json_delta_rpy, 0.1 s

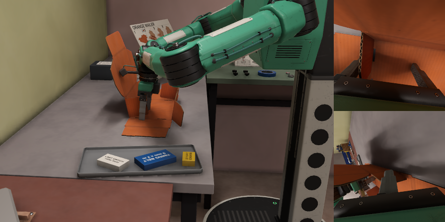R 565 -196 54, 23 79 -57, -7 -57 -82, 0. L 528 67 15, 9 -1 -100, -13 -99 0, 108. Base. Camera 459 1380 465, -1 -95 -32, -100 1 1

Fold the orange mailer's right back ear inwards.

{"right": {"position": {"x": -8.4, "y": 1.9, "z": 1.2}, "rotation": {"roll": -1.8, "pitch": -2.0, "yaw": -2.4}}}
